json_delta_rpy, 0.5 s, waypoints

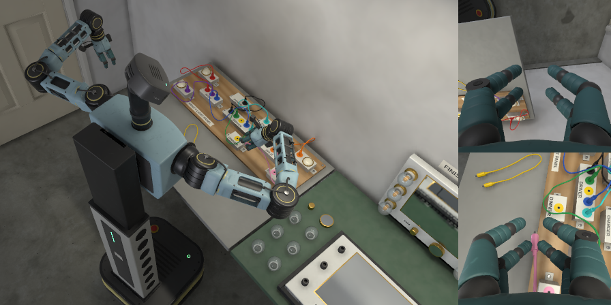R 425 -185 170, 2 61 -79, 100 -3 0, 22, tips 19 -19 131, 19 19 131, -19 11 129, -19 -11 129. L 336 528 229, 13 -5 -99, 33 95 0, 33, tips 19 25 131, 19 -25 131, -19 -25 131, -19 24 131. Base. Camera -549 -735 1500, 52 33 -79, 62 -78 7

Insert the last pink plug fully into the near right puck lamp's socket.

{"right": {"position": {"x": 36.9, "y": -39.8, "z": 19.5}, "rotation": {"roll": -16.7, "pitch": 0.4, "yaw": -15.8}, "grip": 0.20, "thumb": {"thumb_x": 0.0, "thumb_y": -0.2, "thumb_z": 0.1}, "index": {"index_x": 0.0, "index_y": 0.3, "index_z": 0.1}, "middle": {"middle_x": 0.0, "middle_y": -16.7, "middle_z": -7.8}, "ring": {"ring_x": 0.0, "ring_y": 16.6, "ring_z": -7.8}}, "left": {"position": {"x": 0.0, "y": 0.2, "z": -0.1}, "index": {"index_x": 0.0, "index_y": -0.1, "index_z": -0.1}, "ring": {"ring_x": 0.0, "ring_y": -0.1, "ring_z": 0.1}}, "base": {"forward": -0.1, "left": 0.1, "turn_left": 0.0}}
